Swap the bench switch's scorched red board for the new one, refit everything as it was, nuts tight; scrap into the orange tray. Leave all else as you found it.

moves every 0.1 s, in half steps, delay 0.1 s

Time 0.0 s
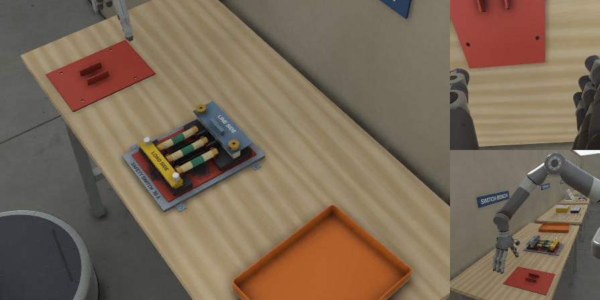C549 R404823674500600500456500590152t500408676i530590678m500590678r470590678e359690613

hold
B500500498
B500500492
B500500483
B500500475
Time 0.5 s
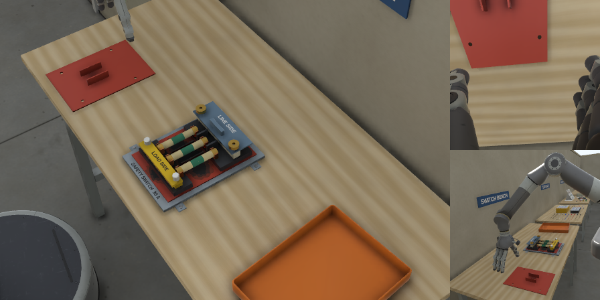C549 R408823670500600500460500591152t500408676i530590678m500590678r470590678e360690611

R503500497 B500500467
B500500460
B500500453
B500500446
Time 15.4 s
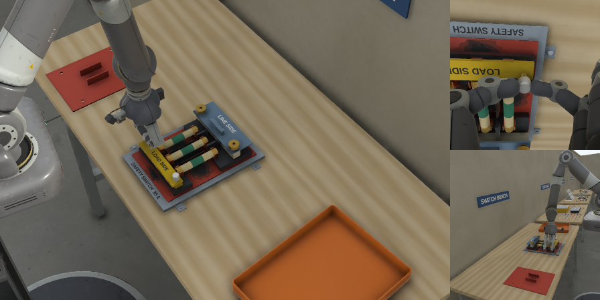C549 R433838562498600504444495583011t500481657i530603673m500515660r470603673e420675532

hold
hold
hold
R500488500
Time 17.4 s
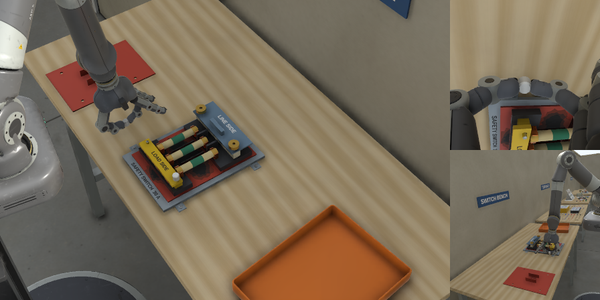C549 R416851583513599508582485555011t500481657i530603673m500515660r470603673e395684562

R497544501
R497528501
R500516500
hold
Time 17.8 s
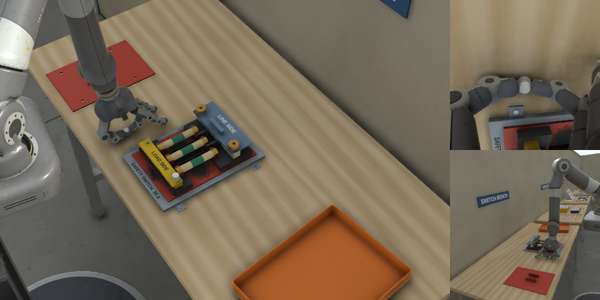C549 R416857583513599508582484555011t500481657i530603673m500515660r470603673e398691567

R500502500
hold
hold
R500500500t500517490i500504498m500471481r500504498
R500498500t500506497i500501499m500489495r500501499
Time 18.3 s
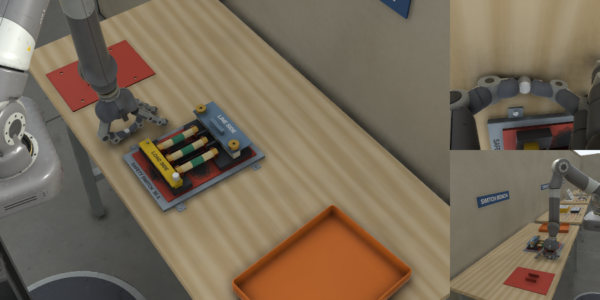C549 R416857583513599508582484555011t500481657i530603673m500515660r470603673e398691566

Rt500499500i500499500m500500501r500499500
R500498500t500498500i500499501m500501500r500499501
Rt500497500i500496502m500502499r500496502
Rt500496500i500497502m500503499r500497502
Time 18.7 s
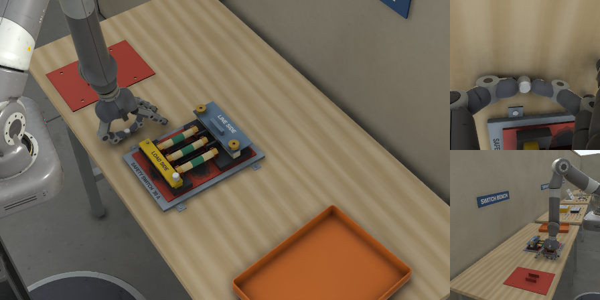C549 R416857583513599508582484555016t500478657i530602674m500518661r470602674e398690566

Rt500492501i500511493m500508499r500511493
Rt500493500i500515490r500515490
Rt500496501i500512492m500505500r500512492
R501498498i500512490m500501500r500512490
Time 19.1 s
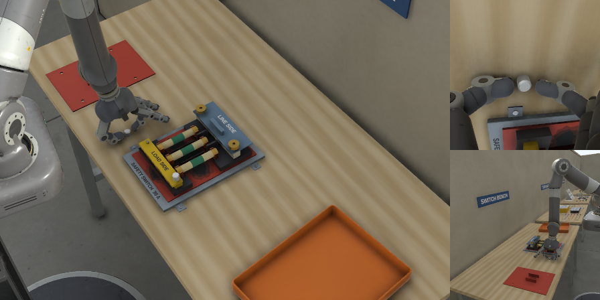C549 R416856583513599509582484555029t500473657i530614666m500525660r470614666e398690566

R500488500i500509493r500509493
R500476500i500505496r500505496
R501454496500504500500t500501500i500505496r500505496
R506436489499508502500i500505496r500505496
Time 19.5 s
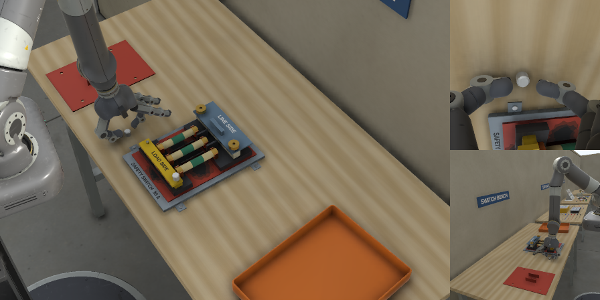C549 R416849583513599508583484554029t500472658i530621660m500525660r470621660e394685563

R516432478499518502500i500504496r500504496
R528440461499532502500
R539456446499548504500i500503497r500503497
R550470433497558503500i500503497r500503497
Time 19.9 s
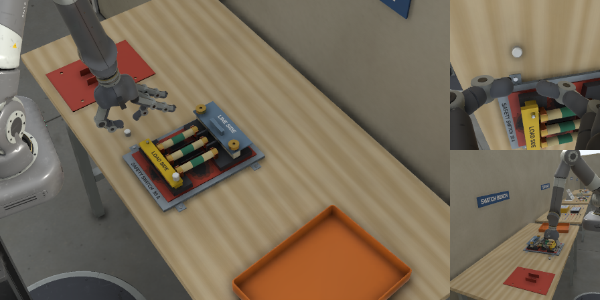C549 R422838575513599505593486533028t500473658i530621660m500525660r470621660e389675553

R557476426497564503500e496488486
R558476422499566504500e500492487
R559476421501568504500i500503497r500503497
R559476421501568504500
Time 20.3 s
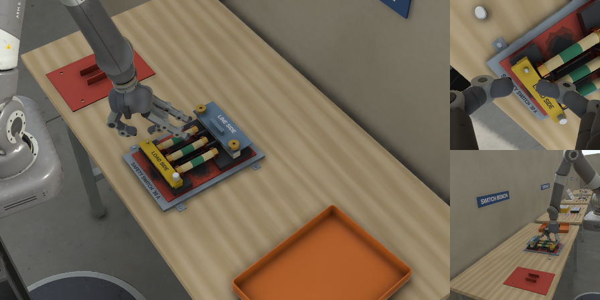C549 R434832558510599499598490483028t500473658i530620661m500525660r470620661e390672549

R559476421499566504500
R558476422499564504500i500503497r500503497
R554478428501562504500
R550484433501558503500i500503497r500503497
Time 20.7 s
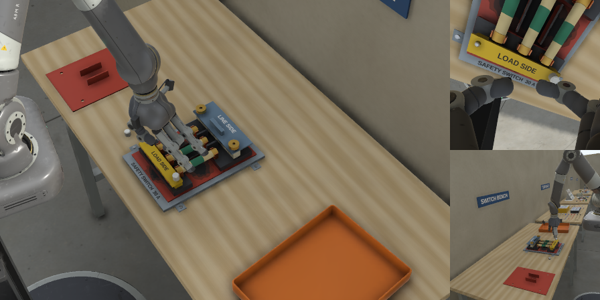C549 R447826541505600496578494437028t500473658i530618663m500525660r470618663e395672547

R540502444500546500500i500503497r500503497
R529524459500534500500i500503497r500503497
R519550475500520500500
R511568487500510500500i500505496r500505496
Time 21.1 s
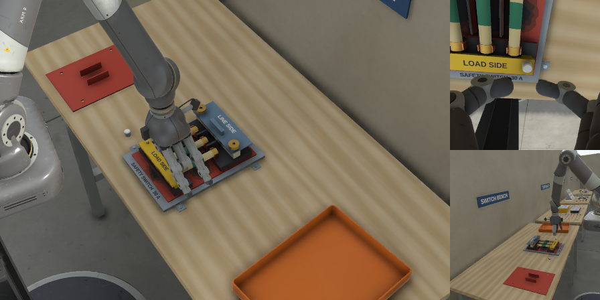C549 R454834531503600496557495418028t500473658i530616665m500525660r470616665e405677548

R504562495500504500500e556540510
R500546500
R496530501i500505496r500505496
R498518499i500505496r500505496
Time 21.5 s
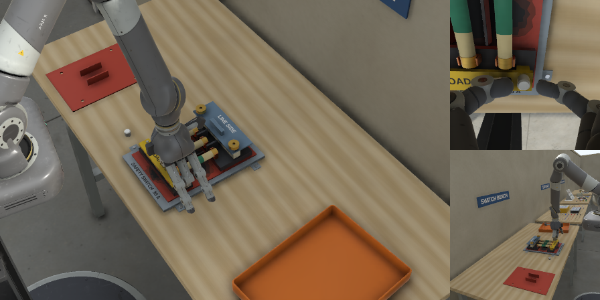C549 R454843531502600495556495417028t500473658i530621660m500525660r470621661e415684549

R501508498
hold
hold
Rt500504501m500495500
hold
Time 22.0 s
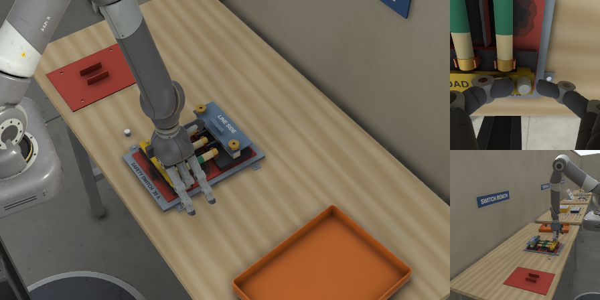C549 R454844531503600496556495417027t500474657i530623659m500524660r470625657e416684549

Rm500495500
Rt500503500m500495500
Rt500503500m500495500
Rm500495500
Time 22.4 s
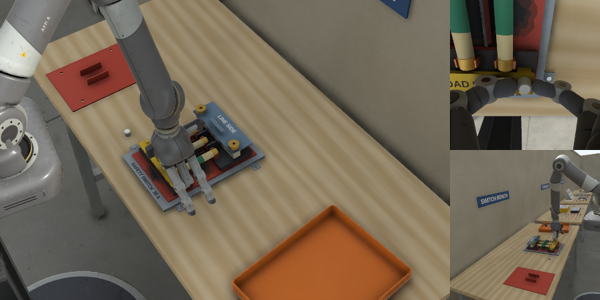C549 R454844531503600496556495417016t500478657i530623659m500518660r470625657e416684549

Rt500498501m500499500
Rt500507496i500499500m500486492r500497503
Rt500516491i500496503m500473482r500493506
Rt500523486i500493505m500465473r500493506
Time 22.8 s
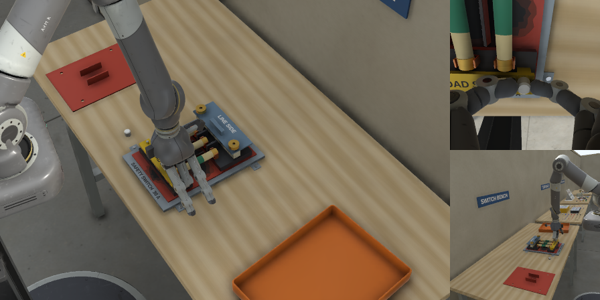C549 R454844530503600496556495417012t500480656i530619662m500515659r470622659e416684549

Rt500521487i500494505m500467474r500492506
Rt500523487i500496503m500465474r500492506
Rt500523486i500498502r500492506
Ri500498501r500492505
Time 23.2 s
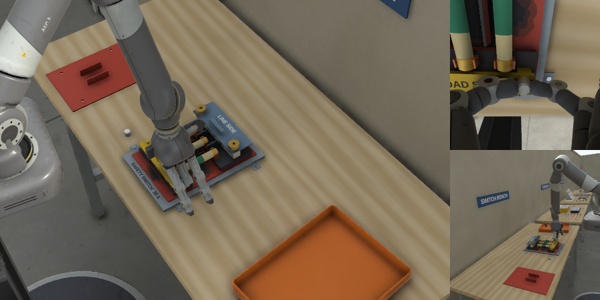C549 R454844530503600496556495417011t500481657i530610669m500515659r470612667e416684549

Ri500498501m500464473r500492505
R500496500i500497502r500492505
R500490500i500495503r500492505
R500484500
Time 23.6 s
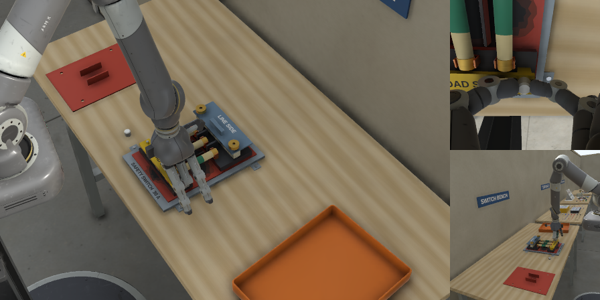C549 R454842530503600496556495417011t500481657i530606672m500515660r470602673e415684549

R500482500
R500484500
R500484500i500498501m500464472
R500486500
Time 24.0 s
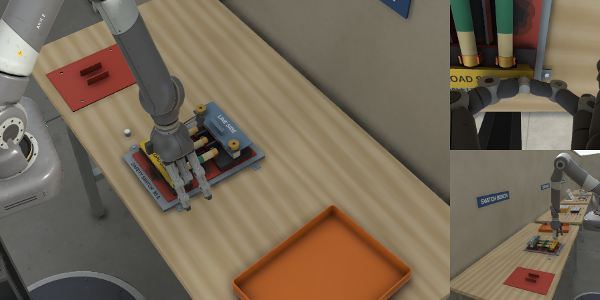C549 R454839531503600496556495417011t500481657i530603673m500515660r470600675e412681549

hold
Ri500498501
hold
hold
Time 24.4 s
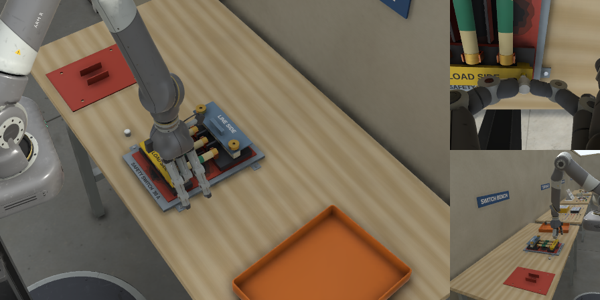C549 R454838530503600496556495417011t500481657i530601674m500515660r470600675e411681549

R500488500i500498501
R503474499
R513458498
R528450497498500499500
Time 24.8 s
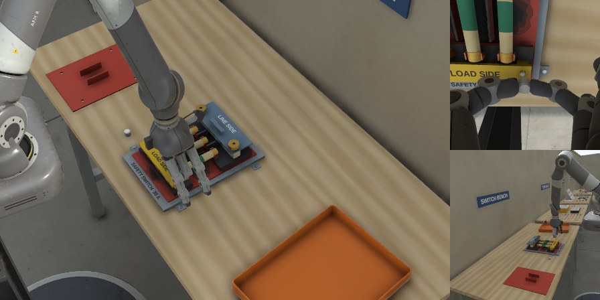C549 R457831530503600496556495417011t500481657i530600675m500515660r470600675e407678548

R553468493496500499500
R575496490494500498500
R593518487494500498500
R599530487495500496500
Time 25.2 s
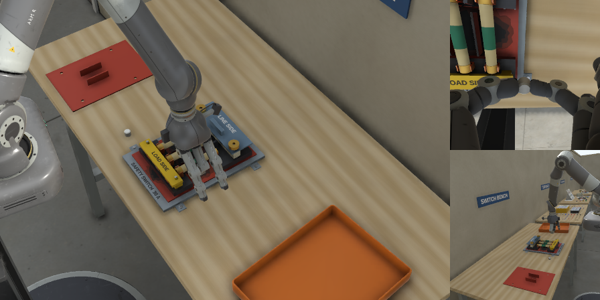C549 R474831528504600492556491417011t500481657i530600675m500515660r470600675e411683552

R600534485496500494500
R599534487497500495500
R599536487497500495500
R595542488495500496500
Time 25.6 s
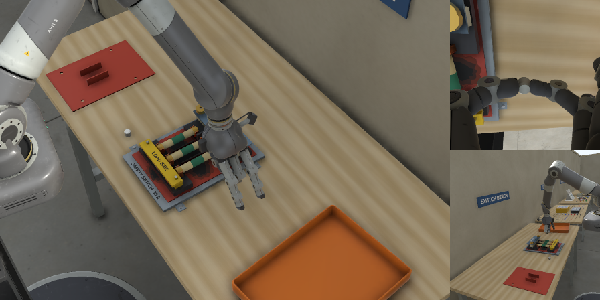C549 R496839525507599489555487418011t500481657i530600675m500515660r470600675e425697554

R575558490495500496500e552578509
R553572493e545574505
R528566497
R511550499
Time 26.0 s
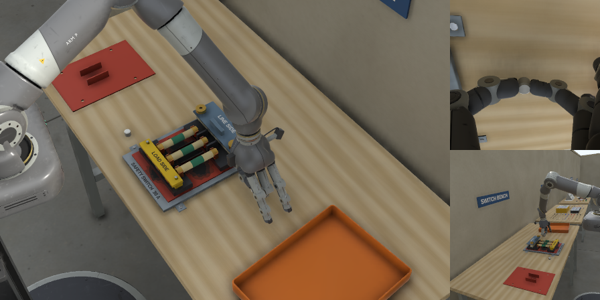C549 R506853524507599487555485418011t500481657i530600675m500515660r470600675e435713555

R502532501
R498520499
R500508500
R500502500501500498500
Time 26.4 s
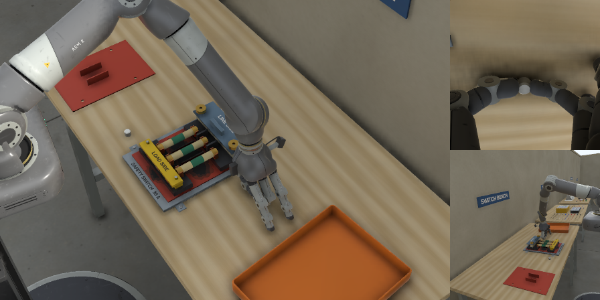C549 R506857524508599487555485418011t500481657i530600675m500515660r470600675e437716555

hold
hold
R500500500t500517490i500499500m500471480
R500498500t500506497m500489495
Rt500499500i500501500m500500501
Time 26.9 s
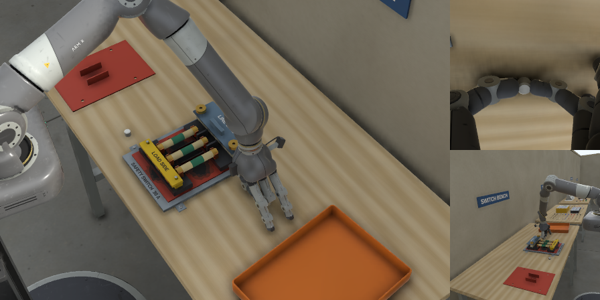C549 R506857524508599487555485418012t500480657i530598675m500515660r470600675e437716555

R500498500t500498500i500501500m500501500
Rt500497500m500502499
Rt500496500m500503499
Rt500492501i500512493m500509499r500512493
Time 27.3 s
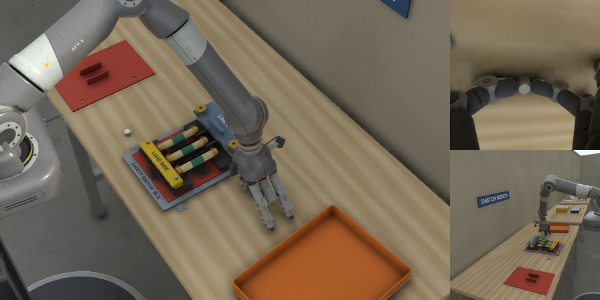C549 R506857524508599487555485418017t500477657i530600675m500518660r470600675e437716555

Rt500493500i500514491r500514491
Rt500497501i500513492m500505500r500513491
R500498500i500513489m500501500r500509493
R500492500i500513490r500512491
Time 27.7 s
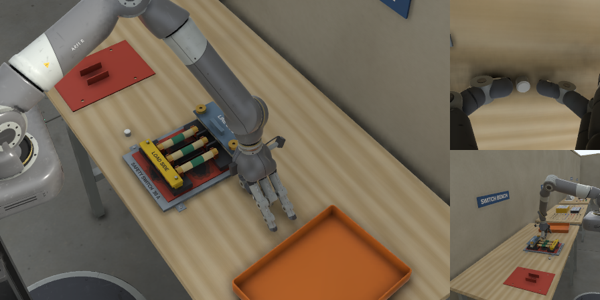C549 R506856524508599487555485418029t500472658i530614666m500525660r470615665e437716555

R500482500502500501500i500512490r500510492
R501462498505500504500t500501500i500508494r500507494
R501444496508500507500i500505496
R501428498510500508500i500503497
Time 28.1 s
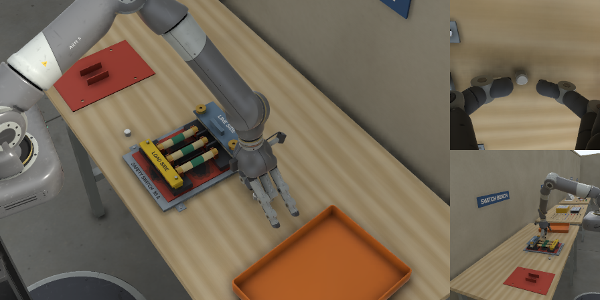C549 R507848524506599491556489418029t500473658i530622659m500525660r470624658e436709552

R501420498510500508500r500501499
R501426498510500508500
R501440498508500507500i500501499
R500458500507500504500
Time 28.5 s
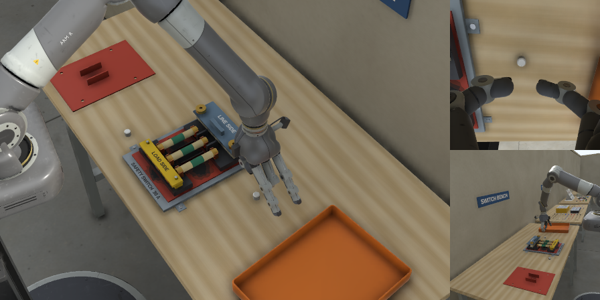C549 R507831523501600499556498417028t500473658i530624657m500525660r470624657e434699545

R500476500
R500490500501500503500
hold
hold
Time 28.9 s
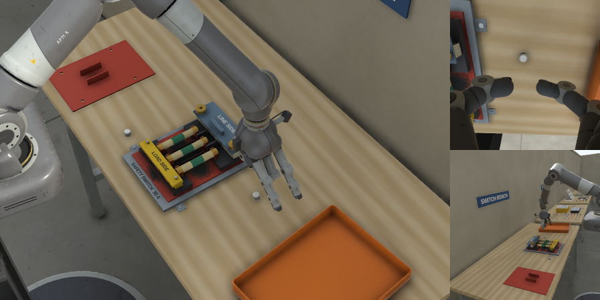C549 R507829523500600500556500417028t500473658i530625657m500525660r470625657e433697544

hold
hold
Rt500488507i500499500m500512507r500499500
Rt500458515i500497502m500542515r500497502
Rt500426506i500496502m500572508r500496502
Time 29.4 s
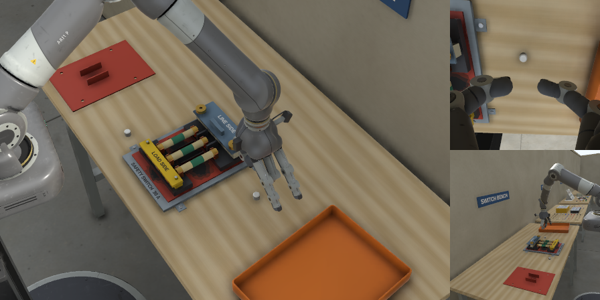C549 R507829523500600500556500417073t500452670i530622658m500549673r470622658e434697544

Rt500421492i500496502m500577494r500496502
Rt500443485m500555485
hold
Rt500486492m500510494
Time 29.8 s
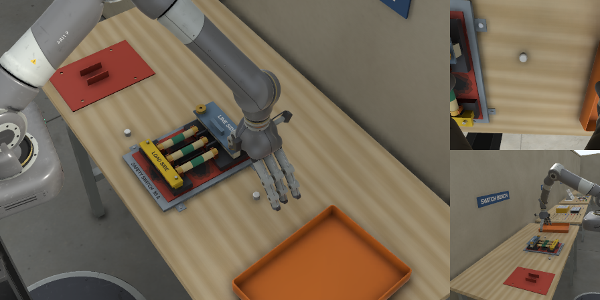C549 R507829523500600500556500417152t500386659i530619660m500616661r470619660e433697544

Rt500493495
Rt500503503i500495503m500495503r500495503
R495498509500504500500t500512510i500487509m500487509r500487509
R489496520500510500500t500511509i500487508r500487508
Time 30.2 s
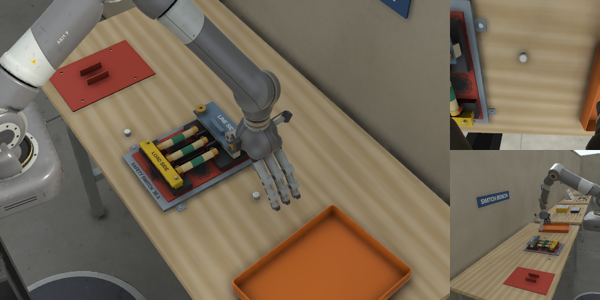C549 R506829525500600500554500416152t500387662i530612665m500610666r470612665e433697544

R481492532500516500500t500511509i500490507m500490507r500489507
R475490542500520500500t500510508i500490507m500488508r500490507
R474490546500522500500t500510507i500487508m500486508r500488508
R473492548500522500500t500512508i500486509m500487508r500488508
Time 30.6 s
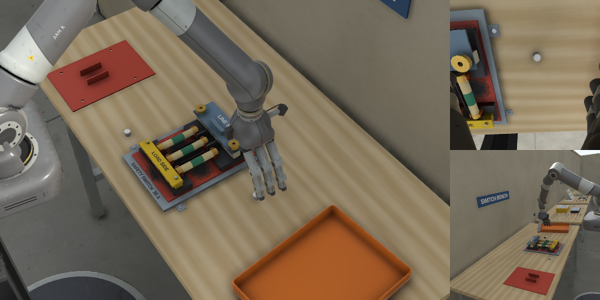C549 R500827534500600500540500408152t500398671i530598674m500596675r470598674e427695550

R473492548500522500500t500514506i500487506m500488505r500487506e464500537
R474490546500522500500t500513504i500488503m500489502r500487503
R474492546500522500500t500511502i500487501m500488500r500488501
R476490547500522500500t500502501i500489500m500489500r500488500
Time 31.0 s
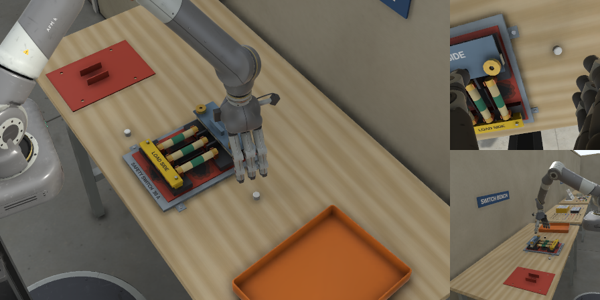C549 R495825543500600500525500403147t500412676i530584679m500583678r470584678e419695557

R473490548499522502500t500496500i500489500m500489500r500488500
R473492548499524502500t500501500i500489500m500488500r500488500
R474492546500524500500t500511500i500489500m500489500r500488500
R474490546500522500500i500489500m500489500r500488500
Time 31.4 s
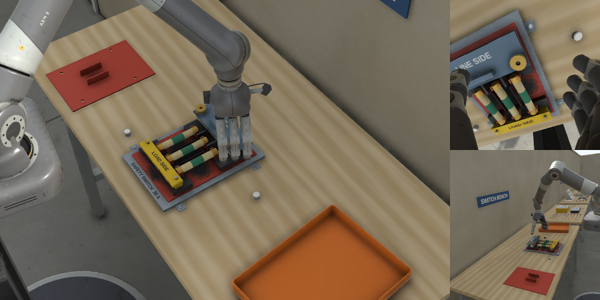C549 R489823554500600500507500400131t500414677i530570678m500569678r470569678e411695563

R474490546500522500500t500511499i500489500m500489500r500488500
R474492546500522500500t500510499i500489500m500489500r500488500
R473492548500522500500t500511500i500489500m500489500r500488500
R474490546500522500500t500512500i500489500m500488500r500488500
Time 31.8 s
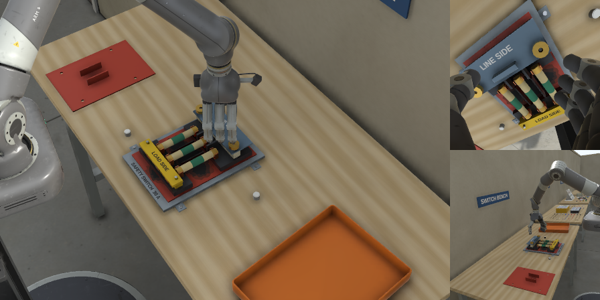C549 R483821564500600499490499401106t500427676i530557678m500556678r470555678e402696568

R474490546502522501500t500512500i500489500m500488500r500488500
R473492548502522501500t500512500i500488500m500488500r500488500
R476492547500522500500t500512500i500488500m500488500r500488500e460514524
R474492546500522500500t500512500i500488500m500488500r500488500
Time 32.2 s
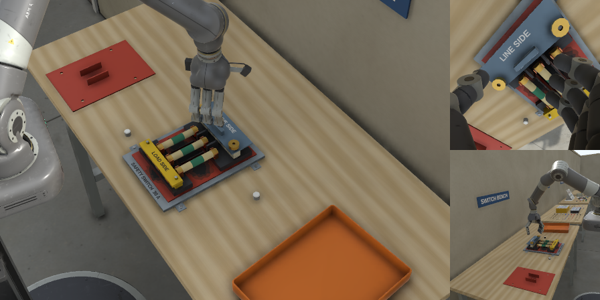C549 R477819576500600500470500405075t500442676i530541678m500540678r470539678e394697573

R473492548500522500500t500512500i500488500m500488500r500489500
R474496546500522500500t500511500i500494500m500494500r500495500
R477510543500522500500t500511500i500494500m500495500r500496500
R478524539500520500500t500512500i500496500
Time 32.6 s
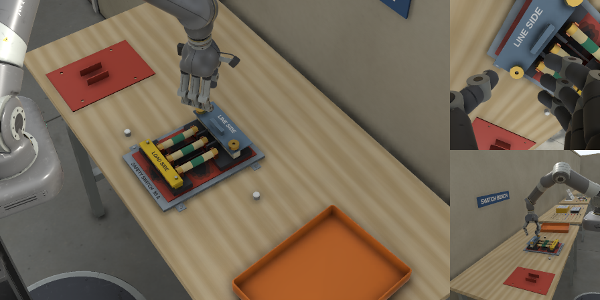C549 R471820586500600500454500411054t500454676i530532678m500531678r470531678e386701577

R485538526500512500500t500512500r500498500
R490548516502506501500t500512500
R496550505t500503499i500497499m500498499r500498499
R500546500500502500500t500503500i500499500m500499500r500499500
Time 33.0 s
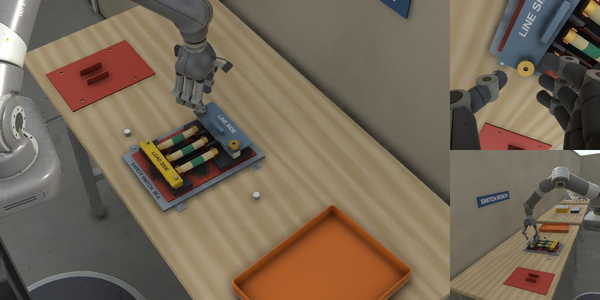C549 R469830589500600500450500413042t500464676i530529678m500529678r470529678e386707581

R500538500t500504499i500498500m500498500r500498500
R500526500t500509498i500496499m500496499r500496499
R500512500t500507500i500495500m500495500r500494500
Rt500511500i500495500m500495500r500496500
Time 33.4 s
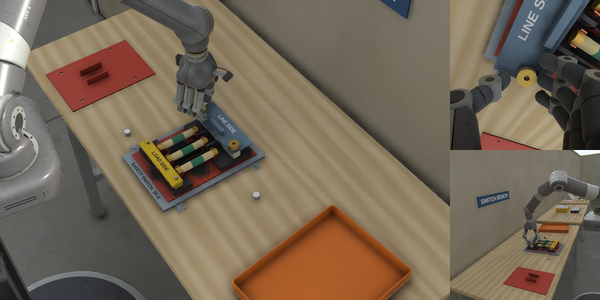C549 R469835589500600500450500414032t500471675i530525678m500526678r470525677e387711582

R500502500t500509501i500496501m500501501r500497501
Rt500504500i500495500m500502500r500496500
R500502500t500503500r500496500
Rt500502499i500499499m500496499r500499500
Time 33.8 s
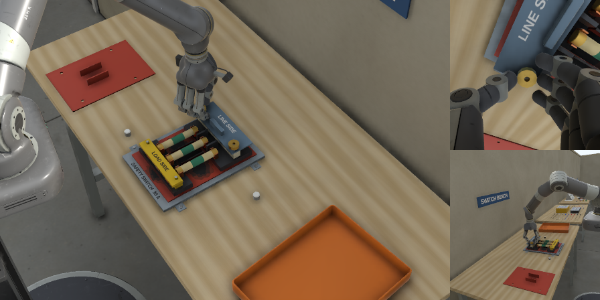C549 R469835589500600500450500414028t500477676i530520678m500528678r470521678e387711582

Rt500508497i500497498m500493498r500498499
Rt500513495i500495498m500491498r500496498
R501500498500492500500t500514495i500494498m500491498r500495498
R499500497500452500500
R499500497500410500500m500490498
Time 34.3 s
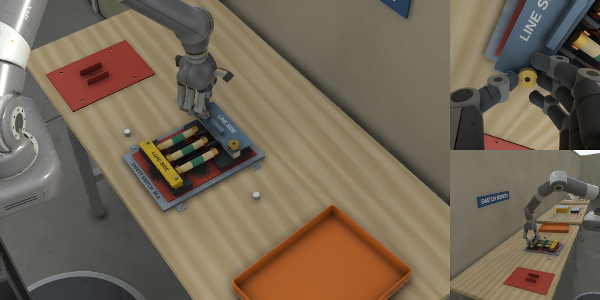C549 R469835589500600500473500404024t500480675i530515676m500527678r470517676e388709581

R497500495500390500500m500489497r500498500
R497500495500386500500i500499500e531462470
R499500496500384500500
R499500496500382500500
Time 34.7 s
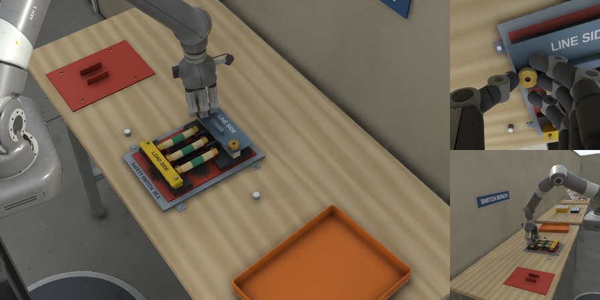C549 R468835589500600500546500411024t500480675i530514675m500527678r470515676e396701575

R501500496500382500500t500512496m500488497
R501500496500384500500
R503500497500384500500
R503500497500382500500
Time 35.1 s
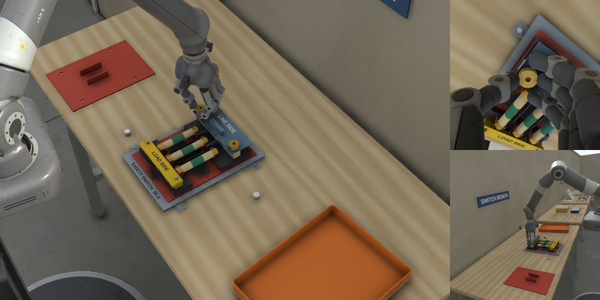C549 R468835588500600500600500491024t500480675i530514675m500527678r470515676e404694566

R505500497500382500500
R505500497500384500500e535486465
R506500500500384500500
R506500500500382500500
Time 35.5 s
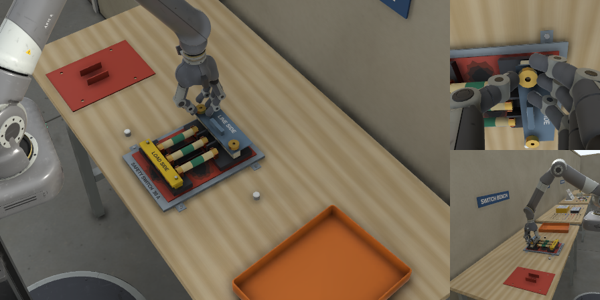C549 R468835588500600499570501572024t500480675i530514675m500527678r470515676e412690558

R506500502502382501500
R503500503502382501500
R503500505500382500500
R503500505500384500500
